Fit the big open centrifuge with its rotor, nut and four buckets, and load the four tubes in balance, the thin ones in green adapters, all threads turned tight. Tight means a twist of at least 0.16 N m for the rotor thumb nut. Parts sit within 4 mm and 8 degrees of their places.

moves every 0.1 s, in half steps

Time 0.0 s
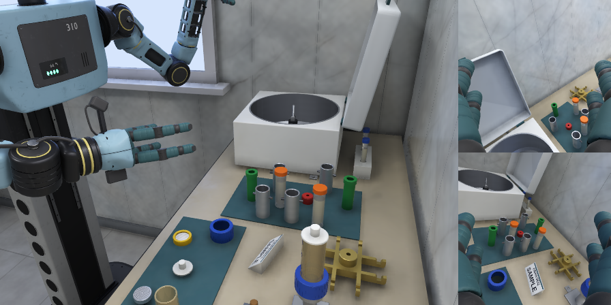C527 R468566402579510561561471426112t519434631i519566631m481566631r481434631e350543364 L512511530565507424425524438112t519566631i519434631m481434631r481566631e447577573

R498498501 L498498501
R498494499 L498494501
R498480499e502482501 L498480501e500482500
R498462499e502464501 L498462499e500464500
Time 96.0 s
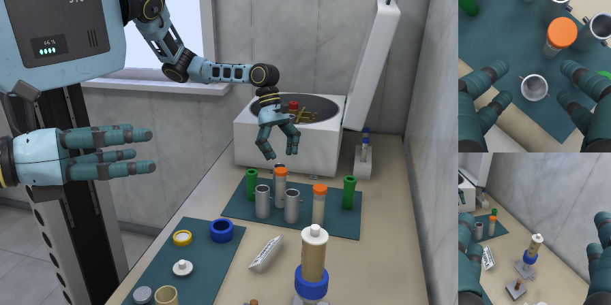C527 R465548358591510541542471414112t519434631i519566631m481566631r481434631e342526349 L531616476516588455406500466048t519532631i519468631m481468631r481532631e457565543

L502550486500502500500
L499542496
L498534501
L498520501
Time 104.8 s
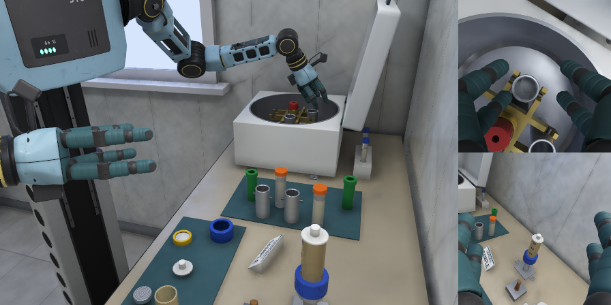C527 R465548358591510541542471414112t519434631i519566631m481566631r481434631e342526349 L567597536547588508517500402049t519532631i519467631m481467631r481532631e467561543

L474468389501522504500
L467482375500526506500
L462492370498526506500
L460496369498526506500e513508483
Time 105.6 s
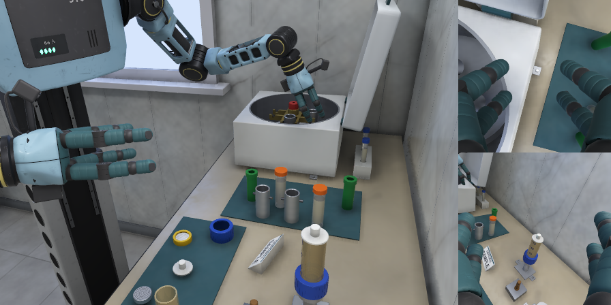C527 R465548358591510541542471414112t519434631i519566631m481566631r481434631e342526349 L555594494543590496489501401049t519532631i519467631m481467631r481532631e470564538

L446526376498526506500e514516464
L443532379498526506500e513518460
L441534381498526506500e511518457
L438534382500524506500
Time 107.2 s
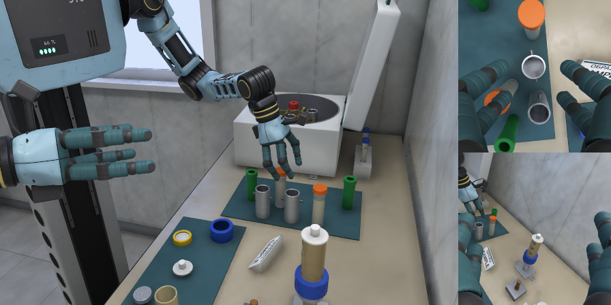C527 R465548358591510541542471414112t519434631i519566631m481566631r481434631e342526349 L530609444532593484455500410049t519532631i519467631m481467631r481532631e473572517

hold
L499500504
hold
hold
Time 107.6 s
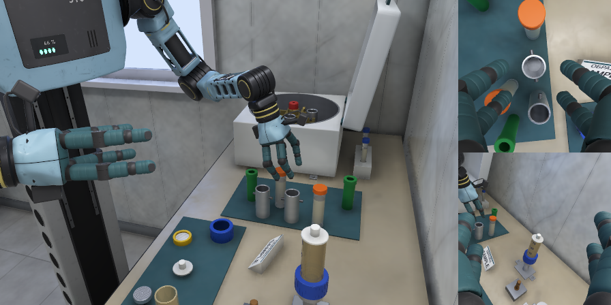C527 R465548357591510541542471414112t519434631i519566631m481566631r481434631e342526349 L530609445532593484455500410049t519532631i519467631m481467631r481532631e473572517

hold
L514512495500504500500
L526526488500508500500
L535542485500510500500e519494482
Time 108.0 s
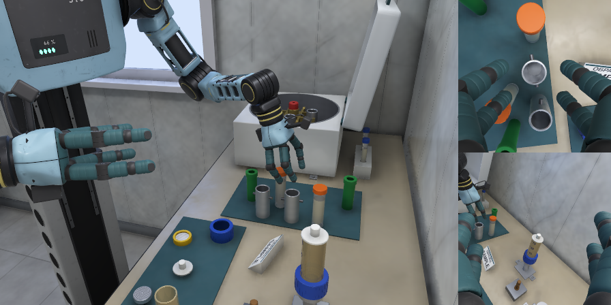C527 R465548358591510541542471414112t519434631i519566631m481566631r481434631e342526349 L533612443532593483453500412049t519532631i519467631m481467631r481532631e473572516

L533552486500508500500
L523554492500506500500
L512550495
L504542499
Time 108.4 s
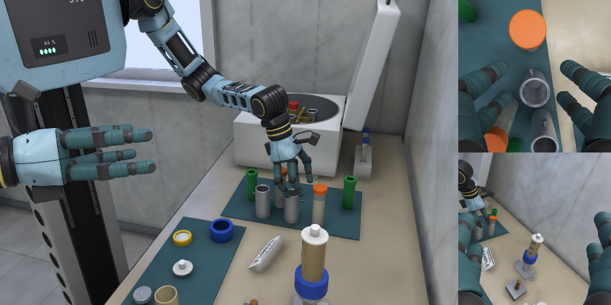C527 R465548357591510541542471414112t519434631i519566631m481566631r481434631e342525349 L537621441531594483450500413049t519532631i519467631m481467631r481532631e475572514

L499534502
hold
L498510501
hold
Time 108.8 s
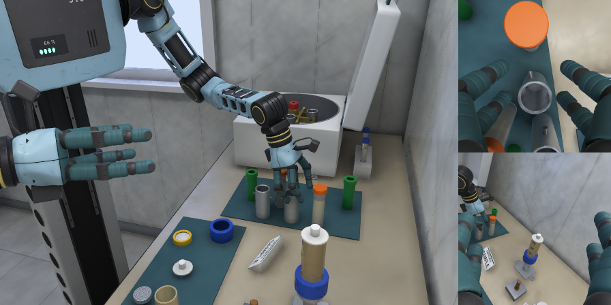C527 R465548358591510541542471414112t519434631i519566631m481566631r481434631e342525349 L537625441531594483450500413049t519532631i519467631m481467631r481532631e474572513

hold
hold
Lm500509500r500492500
Lm500509502r500492502
Lm500509502r500492502
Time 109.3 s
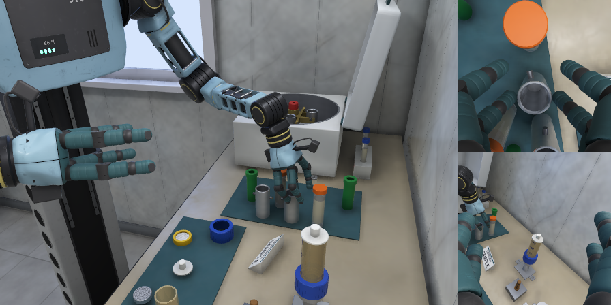C527 R465548358591510541542471414112t519434631i519566631m481566631r481434631e342525349 L537625441531593483450500413049t519532631i519467631m481474632r481527632e474573513

Lm500510501r500492502
Lm500511500r500490501
L499500502m500512499
Lm500513498r500488499
hold
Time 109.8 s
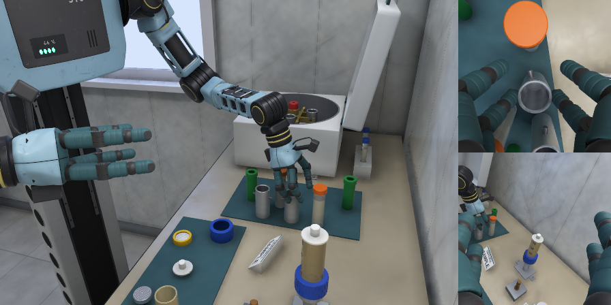C527 R465548358591510541542471414112t519434631i519566631m481566631r481434631e342525349 L537624441531593482450500413049t519532631i519467631m481476634r481525635e474573513

Lr500487498
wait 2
L501474502
L501444504
L504404509498498499500
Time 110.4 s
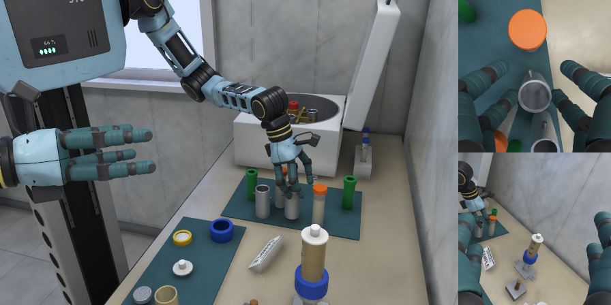C527 R465549357591510541542471414112t519434631i519566631m481566631r481434631e342526349 L537619442531593482450500413049t519532631i519467631m481476635r481525635e475572513

L505378514498494499500e527482509
L507366520500490500500e534478505
L513364530500486500500e537476500
L520382549502478501500e532478504
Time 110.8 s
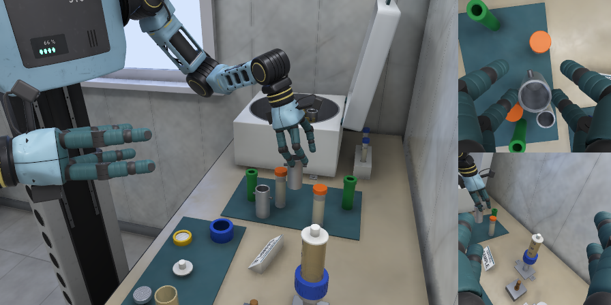C527 R465548358591510541542471414112t519434631i519566631m481566631r481434631e342525349 L538600444532593483454500411049t519532631i519467631m481476635r481525635e479569515

L528402567500470500500
L533430587500460500500
L533450602499454502500
L531462610501452502500
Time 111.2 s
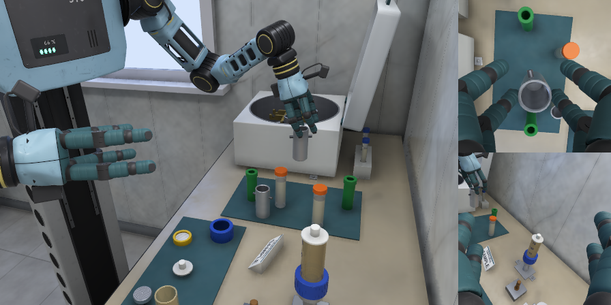C527 R465548358591510541542471414112t519434631i519566631m481566631r481434631e342525349 L544586460535593491476499403049t519532631i519467631m481476635r481525635e481567518

L526466612502450501500
L521468615502450501500
L515468616502450501500
L508470616502450501500e489494534
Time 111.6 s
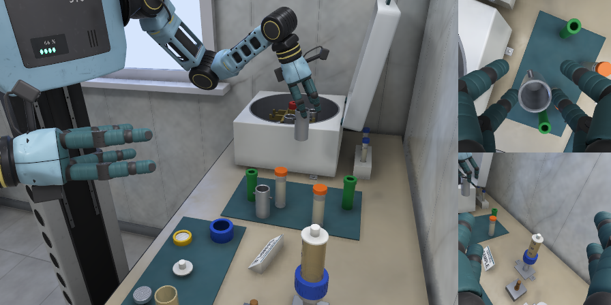C527 R465548358591510541542471414112t519434631i519566631m481566631r481434631e342525349 L548580479535594501505499400049t519532631i519467631m481476635r481525635e480566524

L502470616502448501500e487494534
L496472617502448499500
L491474620502448499500
L484480620502450501500e475492541
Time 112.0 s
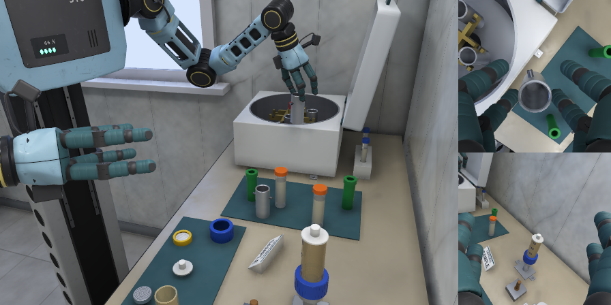C527 R465548358591510541542471414112t519434631i519566631m481566631r481434631e342525349 L547576499534593511534499406049t519532631i519467631m481476635r481525635e476566529

L478488620502450501500e473484555
L472494621502450501500e466478565
L467498622502448501500e460478564
L461504622502448501500e451486553
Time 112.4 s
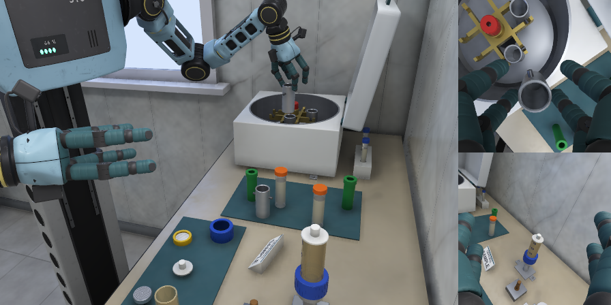C527 R465548358591510541542471414112t519434631i519566631m481566631r481434631e342526349 L543575519529593521559499419049t519532631i519467631m481476635r481525635e470563539

L457512623502450501500e442496538
L451528621502452501500e434508524
L449540615502454501500e430514512
L454550593502462501500e436516506
